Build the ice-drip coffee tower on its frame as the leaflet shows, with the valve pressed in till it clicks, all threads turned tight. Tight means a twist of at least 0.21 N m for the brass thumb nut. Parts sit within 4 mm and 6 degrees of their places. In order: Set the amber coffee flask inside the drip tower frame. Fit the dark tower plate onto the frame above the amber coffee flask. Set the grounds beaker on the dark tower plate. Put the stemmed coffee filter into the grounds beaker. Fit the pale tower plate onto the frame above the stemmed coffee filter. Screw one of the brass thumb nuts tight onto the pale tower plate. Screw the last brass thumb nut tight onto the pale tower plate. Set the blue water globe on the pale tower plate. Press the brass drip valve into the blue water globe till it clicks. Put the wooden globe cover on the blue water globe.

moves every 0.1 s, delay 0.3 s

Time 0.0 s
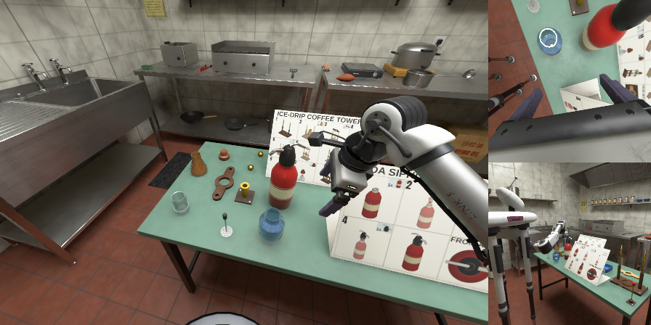C539 R548587326487597522528482594110e582567236 E484539

hold
E490499
E465497
E432494
E402492
E385491
E388491
E409492
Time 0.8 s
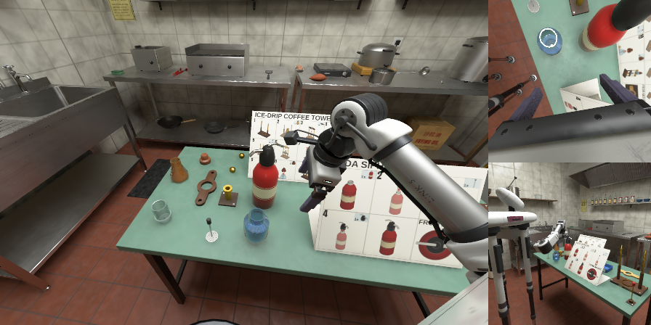C538 R531587333484597520512482598110e579567250 E475538

E444495
hold
hold
hold
hold
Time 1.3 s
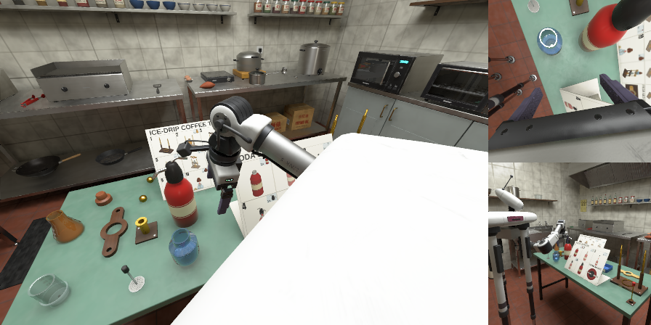C536 R477588336477597510465482592110e558568285 E447536

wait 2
E503501
E520504
E550511
E585518
E614525
E629528
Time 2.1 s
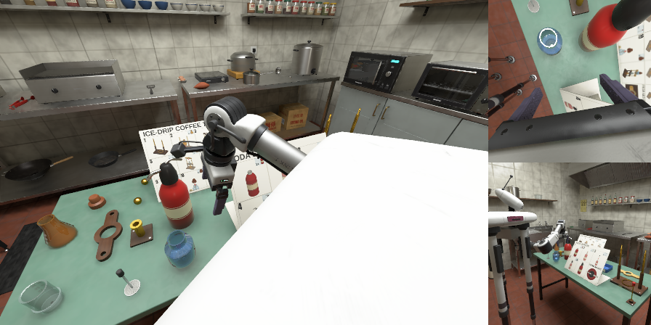C536 R477588336477597510465482592110e558568285 E447536

E627528
E608523
E574516
hold
hold
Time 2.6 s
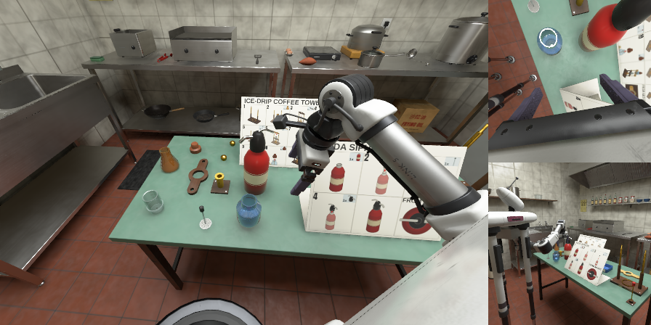C543 R538585332485597521518482597110e580566246 E478543

hold
hold
hold
hold
hold
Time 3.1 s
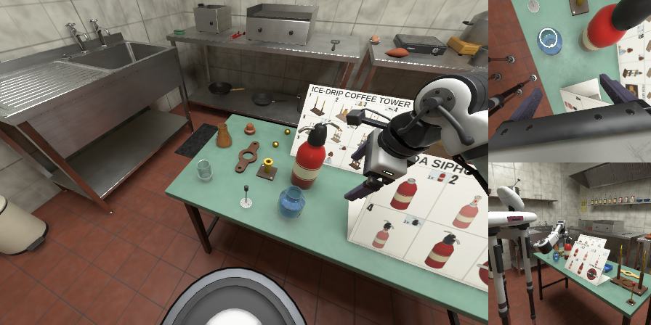C546 R563584319491597524542482589110e582564224 E493546

R500498500
R500493500e500493500
R500486500e500486500
R500480500e500480500
R500475500e500477501
R500473500e500475501
R500475500e500476500
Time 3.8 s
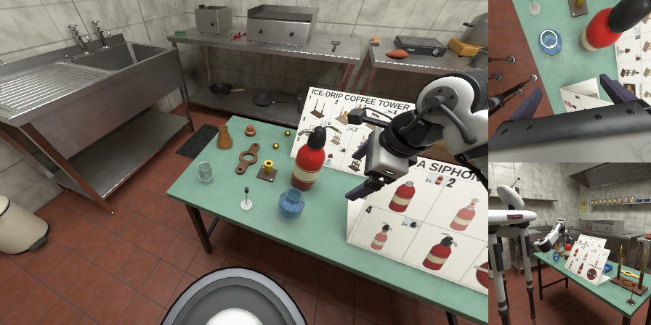C546 R563583319491597524542482589110e582565225 E493546

R500478500e500477500
R500477500e500477500
R500478500e500478500
R500479500e500479500
R500479500e500479500
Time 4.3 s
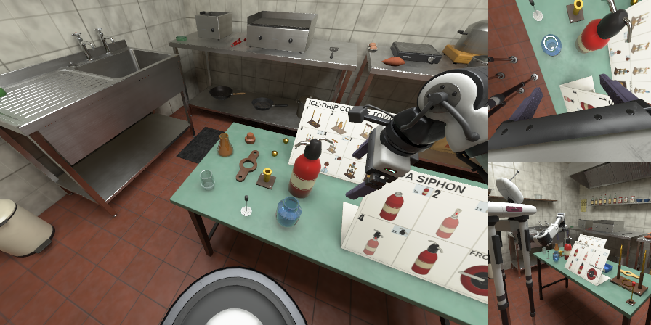C546 R563582319491597524542482589110e582565225 E493546

R500479500e500479500
R500479500e500479500
R500480500e500480500
R500483500e500482499
R500489500e500486498
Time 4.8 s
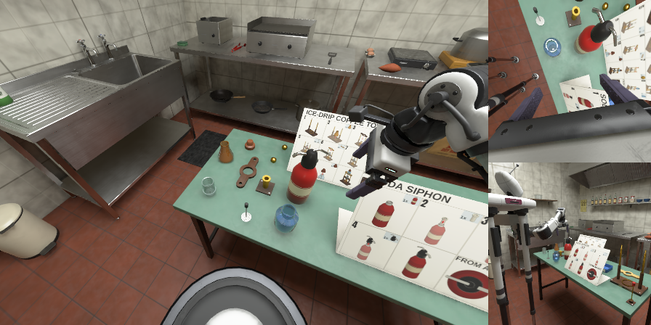C546 R563582319491597524542482589110e582564225 E493546

R500495500
hold
hold
hold
R499500500500500500470
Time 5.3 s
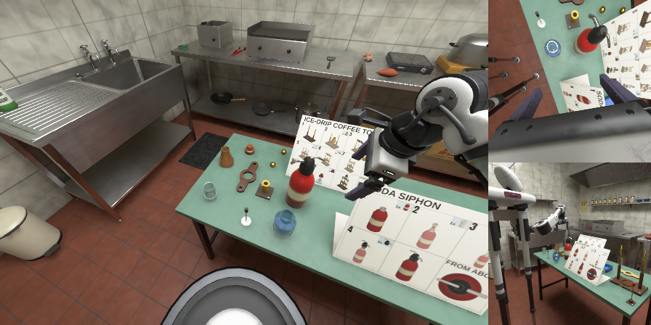C546 R563584319491597524542482589110e582564224 E493546

R491505502500502502500
R480512504499503505500
R466519507498505508500
R456524509498507510500
R450527511498508511500
R450528512498509512500
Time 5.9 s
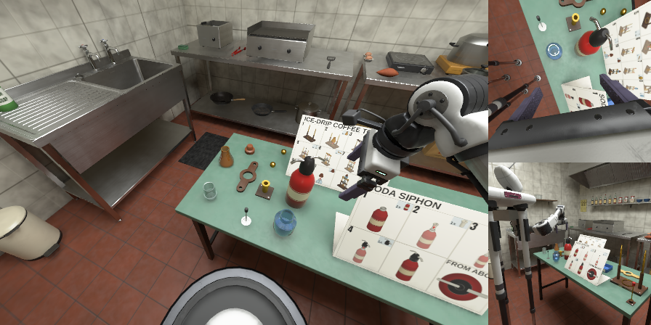C546 R559586319489597523545484588105e582565225 E493546

R451528515500509512500
R452528520502509511500
R454527526503509509500
R456527530505509508500
R459526534506509507500
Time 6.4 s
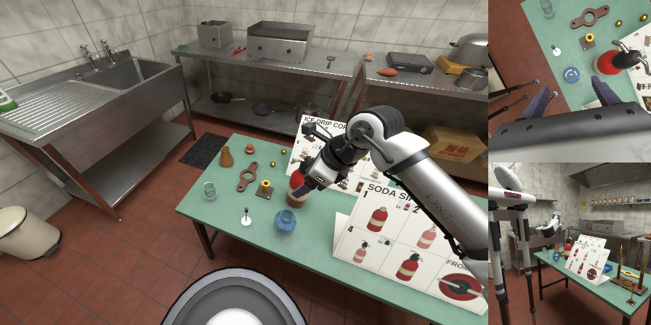C546 R535600326473593523559497581080e585571234 E493546

R461524537507509507500
R464523541507509506500
R466523543508510506500
R468522545508510506500
R469521546508509505500
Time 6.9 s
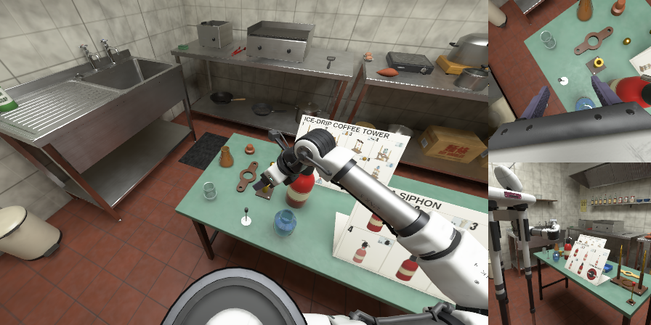C546 R512613342465587536572500570080e585579250 E493546

R472521549508509505500
R474520550509510505500
R476519551509510504500
R477518552509510503500
R478517553509510503500
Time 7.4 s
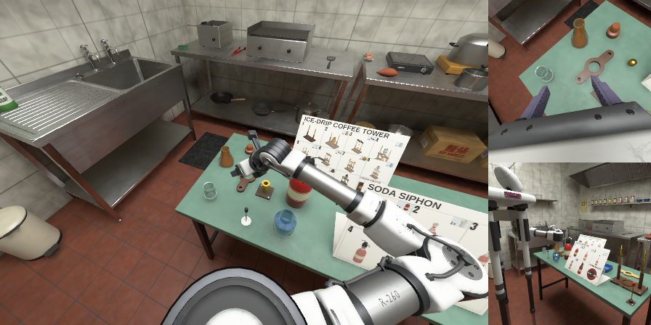C546 R495625366464577552582500557080e580589272 E493546

R478517553510510504500
R479517552510509504500
R480516550509509503500
R484514543507508502500
R487511535506507502500
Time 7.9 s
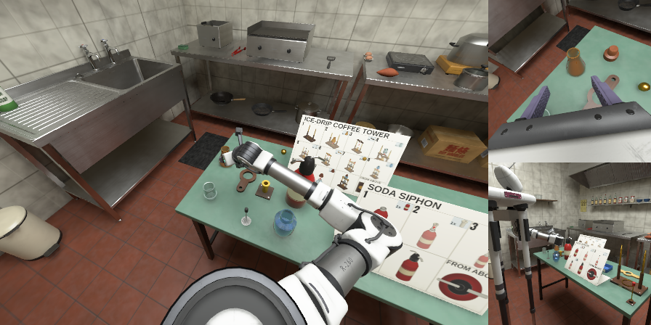C546 R483634393469566569591500541080e567604292 E493546

R492508525505505502500
R495505516504503501500
R499502508502502500500
hold
R501500501
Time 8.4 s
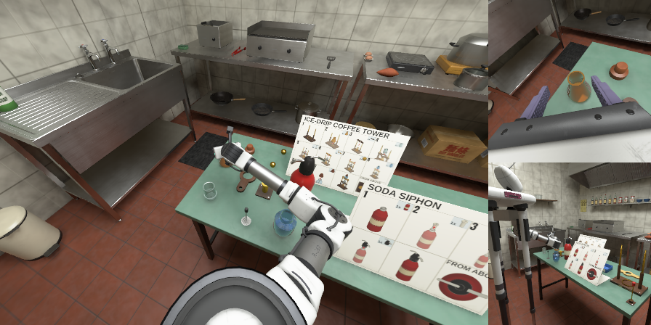C546 R474641413475556579595501530080e552615303 E493546

hold
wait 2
R505508502
R509517505
R506524511e495505499
R500524516501500500500e489504505
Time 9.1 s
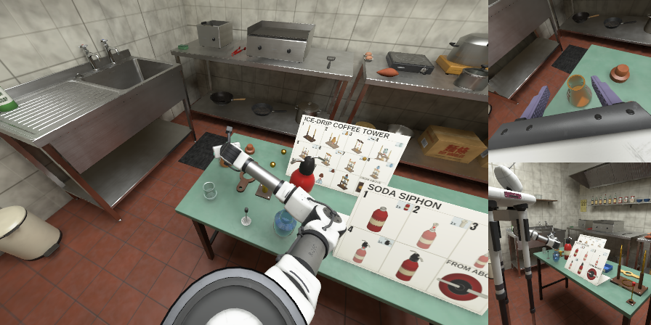C546 R474642415476555580596500528080e550617304 E493546

R495521517
R494517516
R496511514
R498508511
R498504506
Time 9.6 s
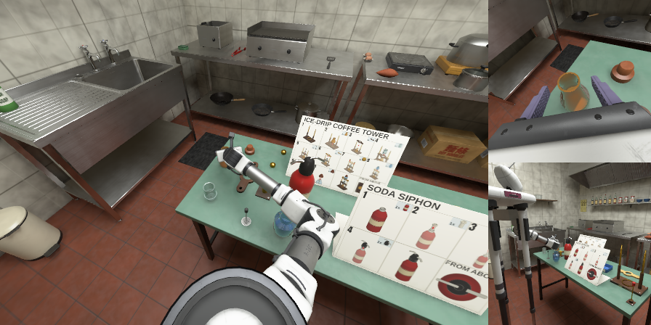C546 R475653421476554581596500528080e547620304 E493546

R499502502
hold
hold
R500500500500500500460
R500500500500500500460
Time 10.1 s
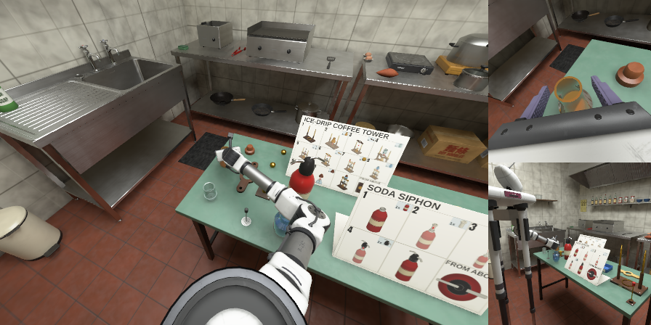C546 R474657426476554581596500528080e543621307 E493546

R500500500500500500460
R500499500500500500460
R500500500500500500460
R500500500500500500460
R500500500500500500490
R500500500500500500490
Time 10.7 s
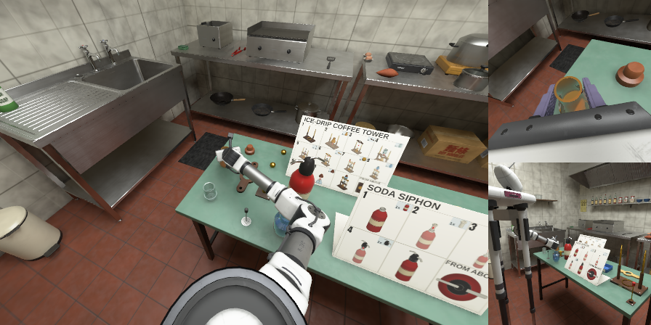C546 R474657426476554581596500528043e543621307 E493546

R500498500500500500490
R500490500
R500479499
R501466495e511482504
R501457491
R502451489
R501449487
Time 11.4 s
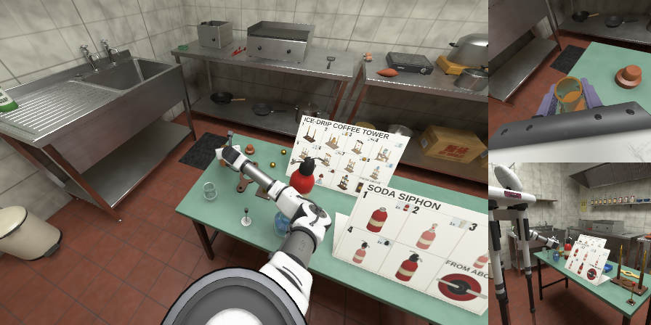C546 R474653425476554581596500528043e544619308 E493546

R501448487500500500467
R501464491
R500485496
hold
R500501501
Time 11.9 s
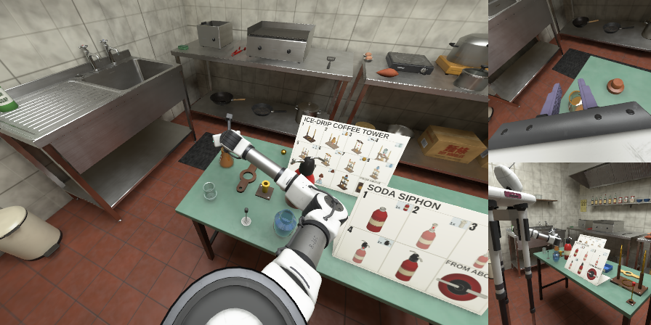C546 R475628419476554581596500528033e551608308 E493546

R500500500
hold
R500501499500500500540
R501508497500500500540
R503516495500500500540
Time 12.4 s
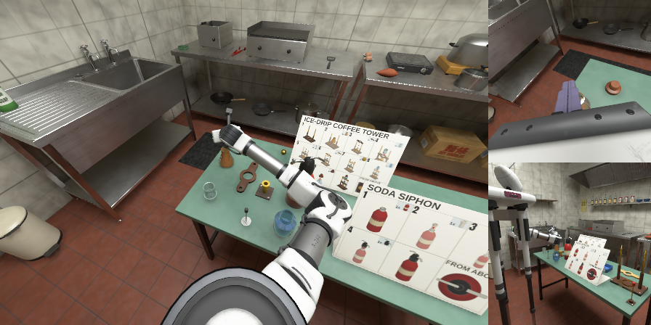C546 R475624418476554581596500528000e552606309 E493546

R504525492499500500540
R505531490499500500540
R504530489500500500540
R504525491500500500540
R503518494500500500528
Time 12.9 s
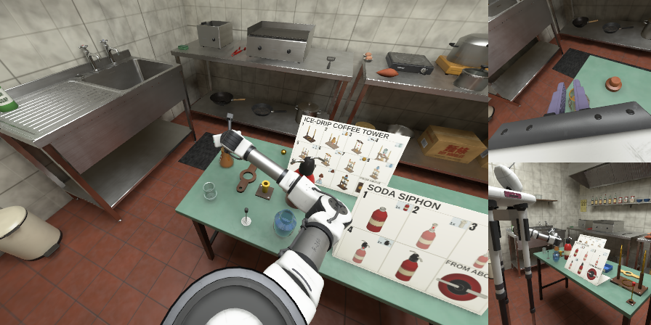C546 R476630416476554581596500528023e552610306 E493546

R502512496e502504495
R501507498
hold
R500500500
hold
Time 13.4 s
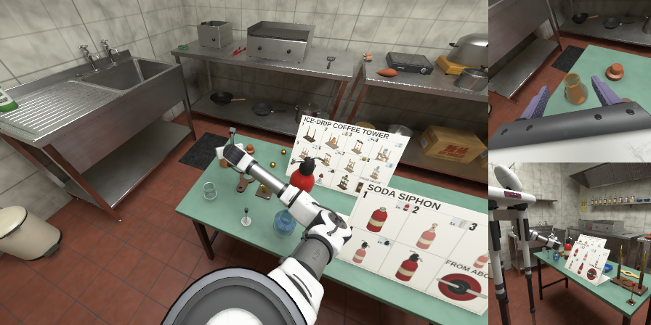C546 R477642412476554581596500528080e553618300 E493546

R500501501
R499509506
R497517512
R495523517
R495524519
R495521518
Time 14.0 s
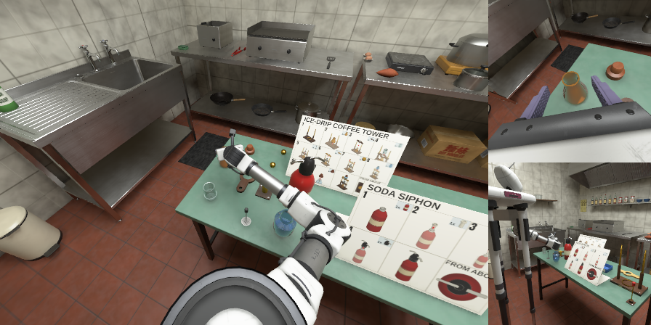C546 R477645414476554581596500528080e553618301 E493546

R495516516
R496512513
R497509510
R498505506
hold
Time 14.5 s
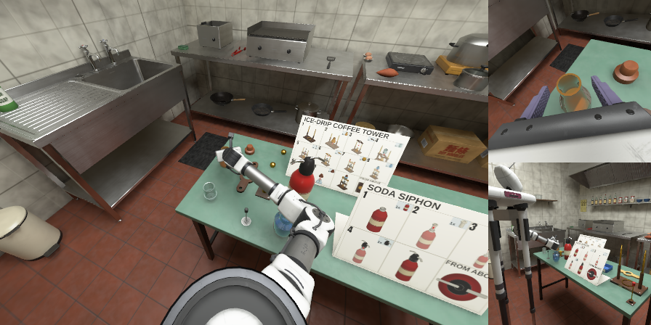C546 R474655423476554581596500528080e545621305 E493546

hold
hold
R500500500499500499460
R500500500499500499460
R500500500500500500460
hold
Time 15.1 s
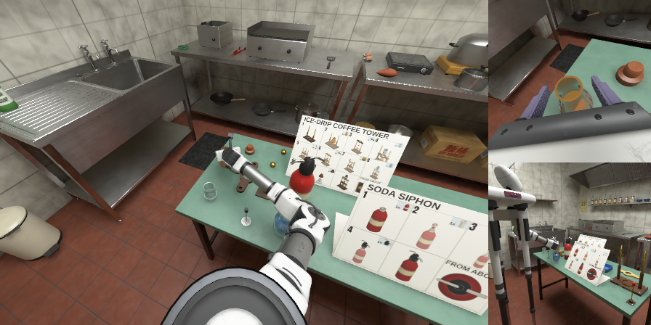C546 R474657425476554581596500528080e543621307 E493546

R500500500500500500460
R500500500500500500460
R500500500500500500460
R500500500500500500490
R500500500500500500490
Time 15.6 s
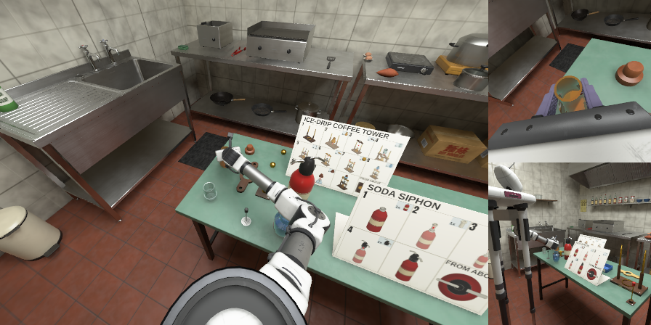C546 R474657425477555580596500528043e543621307 E493546

R500500500500500500490
R500494500
R500484500e505489504
R500470501
R500459501
R500452500
R500447500e508472509
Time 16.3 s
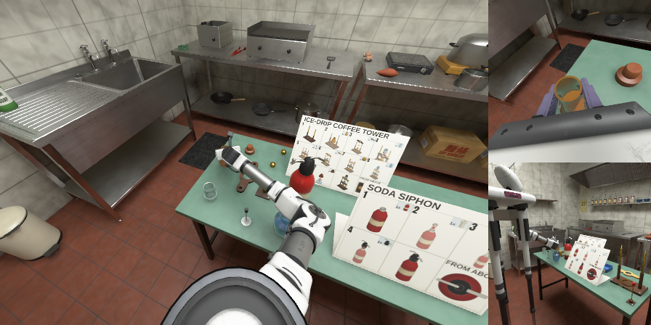C546 R474654425477555580596500528043e544619308 E493546

R500445501e507469510
R499444501e506467510
R499445500
R500446500
R500451500
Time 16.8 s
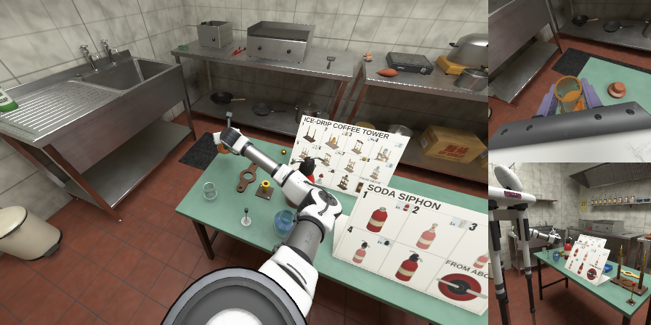C546 R474630425477555580596500528043e548606312 E493546

R500458501
R500468501
R500478501
R500487500
R500494500
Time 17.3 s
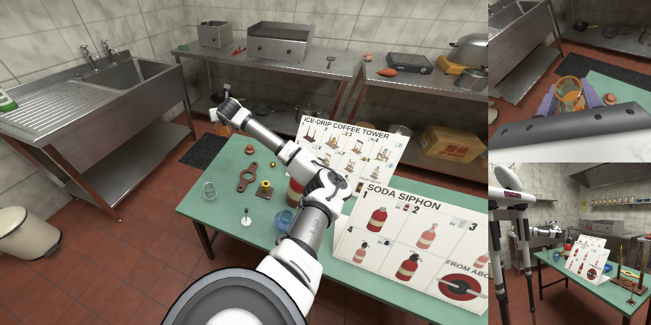C546 R474603425476555580596500528043e549592316 E493546

hold
hold
B499499497
B496495487
B492490473
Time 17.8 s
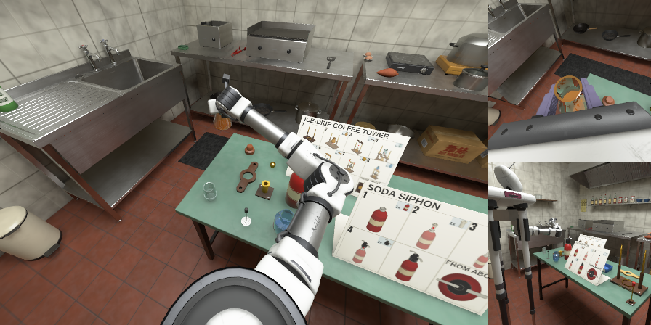C546 R474597425476555580596500528043e548588317 E493546

B487485459
B483481447
B480477438
B477475431
B476474427
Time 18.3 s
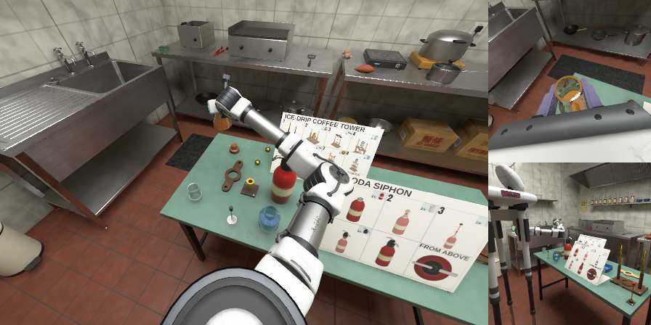C546 R474597425477555580596500528043e545588318 E493546

B476474427
B477475429
B479477434
B482480442
B485483454
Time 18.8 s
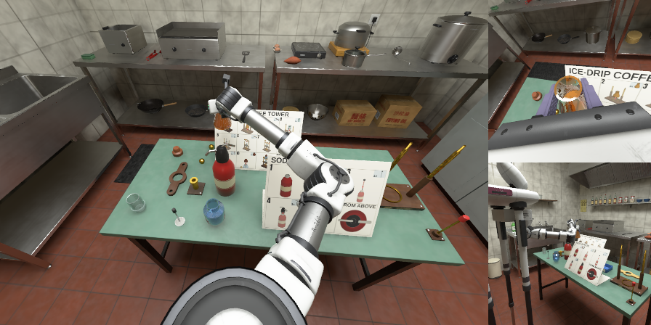C546 R474597425476555580596500528043e543588319 E493546

B489488466
B494493480
hold
hold
hold
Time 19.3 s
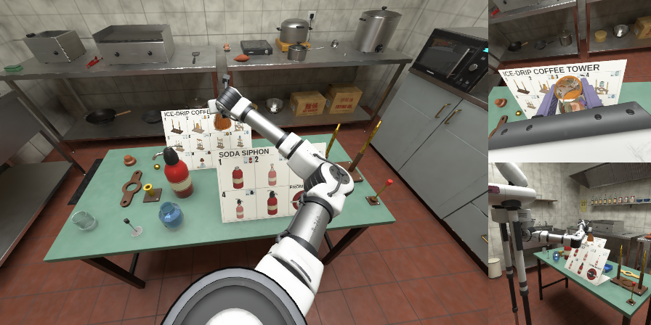C546 R474597425476555580596500529043e547588318 E493546

hold
hold
hold
hold
R507493498500501500500
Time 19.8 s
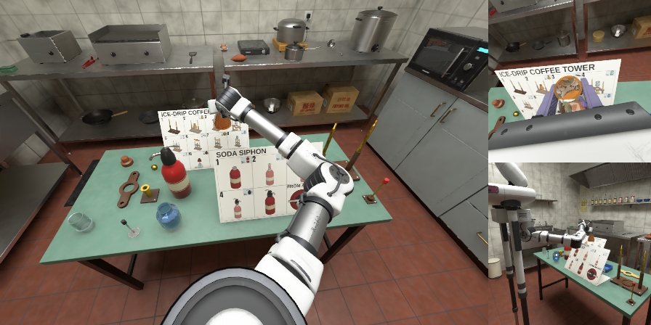C546 R474597425476555580596500528043e548588317 E493546

R516485496
R527476493500502500500
R535469491500503500500
R539464489500504500500
R541463489500504500500
R542462489500504500500
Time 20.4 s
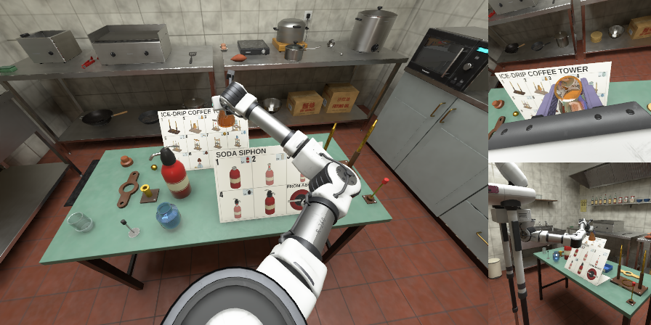C546 R480592424478555581596500527043e552586314 E493546

R542462489500504501500
R544465489500504500500
R547470488500504500500
R550478487500504500500
R553486486500504500500
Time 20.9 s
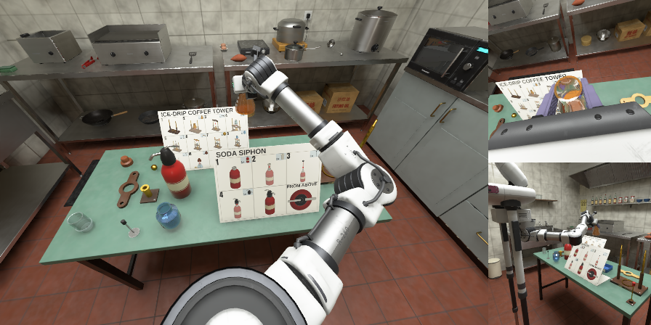C546 R501572417483555582598500520043e562577306 E493546

R555493486500504500500
R556498485500504500500
R556500485500504500500
R555500485500504500500
R555499486500504500500
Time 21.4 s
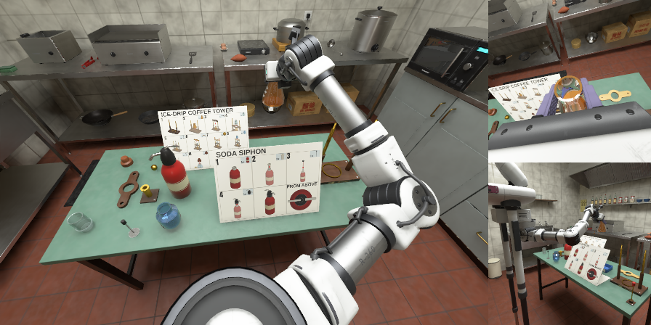C546 R528562410489555583599500513043e571574293 E493546

R556499485500503500500
R556500485500504500500
R555501485500504500500
R555501485500504500500
R556502485500504500500
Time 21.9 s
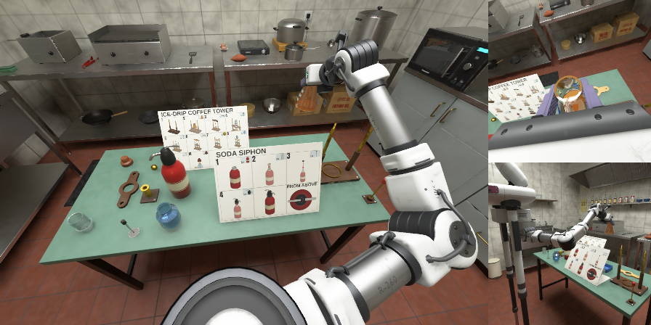C546 R557562402495555584600500506043e578578280 E493546

R555508485500505500500
R552517486500505500500
R545529488500505500500
R537540490500505500500
R525549493500505500500
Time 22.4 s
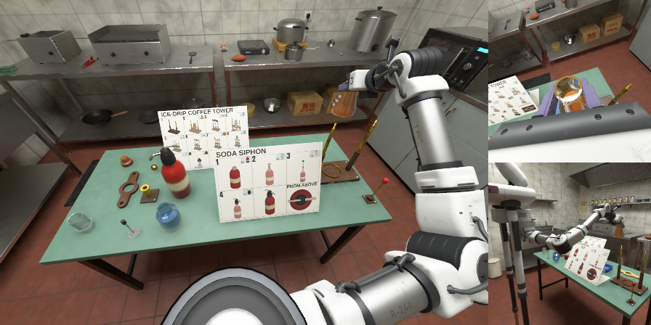C546 R586564394501555584600500499043e582580270 E493546

R515553496500505500500
R507555498500504499500
R502556499500504499500
R501557499500504500500
R500557500500504501500
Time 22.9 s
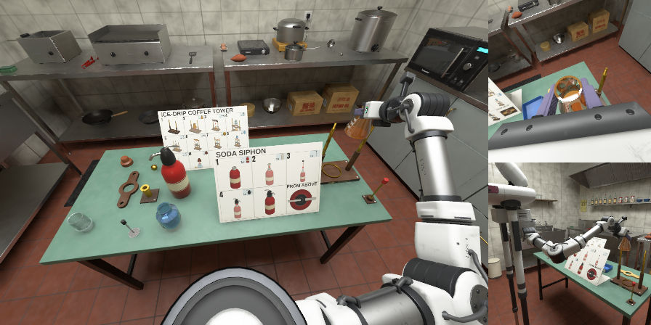C546 R603585389508555583599500490043e582594262 E493546

R500556500500503500500
R500556500500503500500
R501554499500504500500
R501551499500504500500
R500543499500503500500
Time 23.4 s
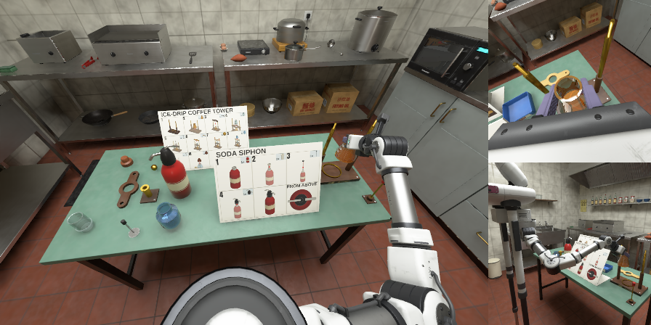C546 R604615389514554583599500483043e577611257 E493546

R500534500
R500522500499501500500
R500513500499501500500
hold
R500501499
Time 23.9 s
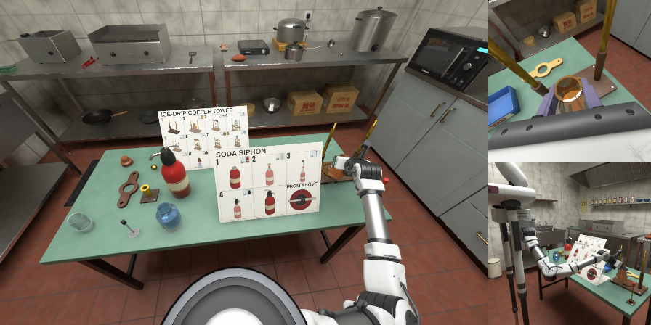C546 R604639389519554582598500478043e571624256 E493546

hold
hold
R503501510
R507503520501500500500
R509504528
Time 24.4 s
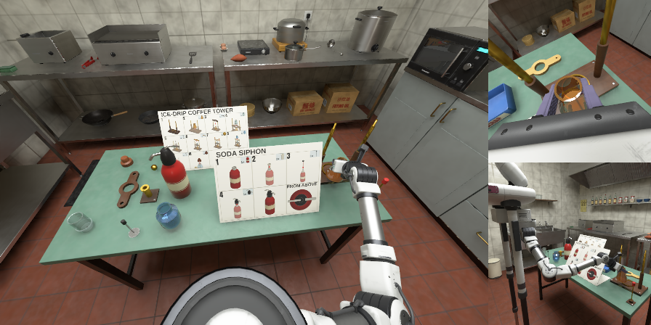C546 R604643389519555581597500477043e570625256 E493546

R509506529
R508506526
R506508519
R504511511
R502512505
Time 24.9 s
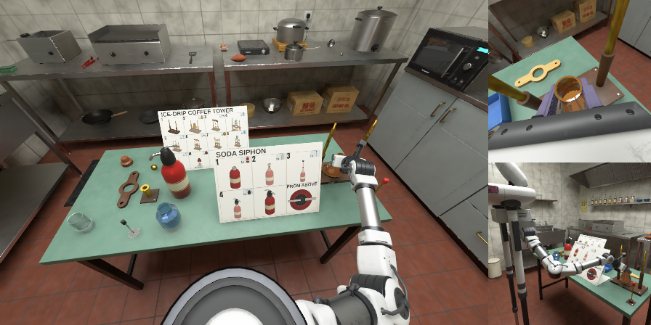C546 R608645399519554582597500477043e570621266 E493546

R500513501
R500511500
R500507500
hold
hold
